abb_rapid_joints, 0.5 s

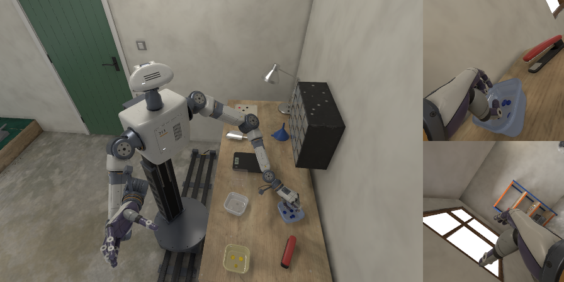R joints 31 34 4 136 -21 -79 116, 523 -417 616, 99 -4 16, -6 -98 16, 96, tips 15 -12 123, 21 106 124, 4 106 125, -13 107 122, -28 104 102. L joints 49 42 -85 68 -41 -26 121, 703 283 50, 54 -4 -84, -84 7 -54, 19, tips 17 -23 107, 17 -70 107, 7 -44 72, -10 -42 62, -22 -40 56. Torso joints 803. Base. Camera 857 -452 1188, -52 51 -68, 73 68 -5
T_ROB_R: MoveAbsJ [30.6,34.0,3.9,135.6,-21.3,-79.1,115.6], vmax, fine, tool0;
T_ROB_R: g_MoveTo 96.0;
T_ROB_R: Set_thumb [14.9,-12.0,123.1];
T_ROB_R: Set_index [21.1,105.7,124.2];
T_ROB_R: Set_middle [3.9,106.3,125.3];
T_ROB_R: Set_ring [-12.6,106.7,121.6];
T_ROB_R: Set_little [-28.1,104.4,102.2];
T_ROB_L: MoveAbsJ [49.0,42.0,-84.8,68.5,-40.7,-26.4,120.8], vmax, fine, tool0;
T_ROB_L: g_MoveTo 18.9;
T_ROB_L: Set_thumb [16.6,-23.1,107.2];
T_ROB_L: Set_index [17.1,-70.4,107.3];
T_ROB_L: Set_middle [6.6,-43.6,72.3];
T_ROB_L: Set_ring [-10.1,-41.5,62.0];
T_ROB_L: Set_little [-21.5,-40.2,56.3];
Set_torso [803.0];
Set_base [0.0,0.0,0.0];

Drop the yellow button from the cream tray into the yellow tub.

T_ROB_L: MoveAbsJ [50.1,43.1,-85.4,70.6,-37.9,-27.0,118.5], vmax, fine, tool0;
T_ROB_L: Set_thumb [16.6,-22.8,107.4];
T_ROB_L: Set_index [17.0,-70.6,107.2];
T_ROB_L: Set_middle [6.6,-44.0,73.4];
T_ROB_L: Set_ring [-10.0,-40.4,65.6];
T_ROB_L: Set_little [-21.8,-39.1,59.4];
Set_base [0.1,-0.1,0.0];
